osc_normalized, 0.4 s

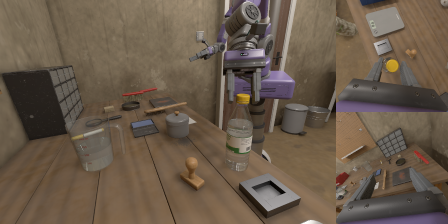R 411 -10 290, 59 77 -24, 72 -63 -28, 94. L 48 688 208, -12 51 -85, 97 22 0, 47. Camera 30 1117 327, 45 -82 -35, -88 -46 -7

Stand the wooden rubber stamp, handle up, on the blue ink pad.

[0.000, 0.000, 0.000, 0.000, 0.000, 0.000, -1.00, 0.000, 0.001, 0.013, 0.000, 0.000, 0.000, -0.44]
